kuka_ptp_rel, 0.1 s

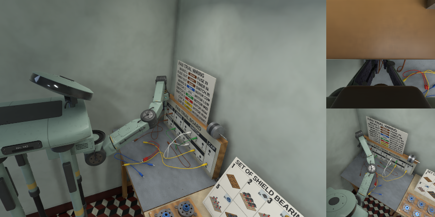R joints 0 110 -76 55 -91 107 -123, 805 303 178, 19 0 -98, -1 -100 0, 11. Torso joints 529. Base. Camera 185 -874 867, 40 79 -46, 90 -42 7

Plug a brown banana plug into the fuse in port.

PTP_REL {A1 0.01, A2 0.05, A3 0.01, A4 0.03, A5 0.02, A6 0.02, A7 -0.01}
GRIP(25.0)
